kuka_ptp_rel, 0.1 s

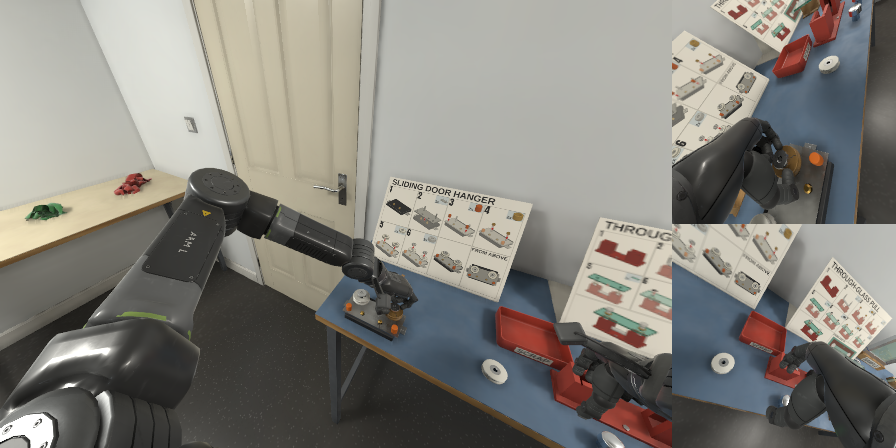R joints 94 56 -97 127 -128 82 -94, 438 -211 137, -1 0 -100, 98 -20 -1, 59, tips 15 10 124, 23 84 125, 6 84 125, -10 40 67, -22 39 60. L joints 103 39 -127 101 75 -24 27, 497 126 41, 0 1 -100, -71 70 1, 18, tips 17 -24 106, 17 -70 107, 6 -44 72, -10 -41 64, -22 -39 58. Torso joints 328. Base. Camera 78 46 581, 71 44 -54, 52 -85 -1

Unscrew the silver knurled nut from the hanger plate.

R: PTP_REL {A1 0.52, A2 0.08, A3 0.33, A4 0.15, A5 0.60, A6 0.35, A7 -0.20}
R: GRIP(59.7)
L: PTP_REL {A1 -1.86, A2 1.07, A3 3.65, A4 -1.58, A5 8.00, A6 -2.70, A7 -12.92}
L: GRIP(18.4)
SET_torso({t1 -3.7})
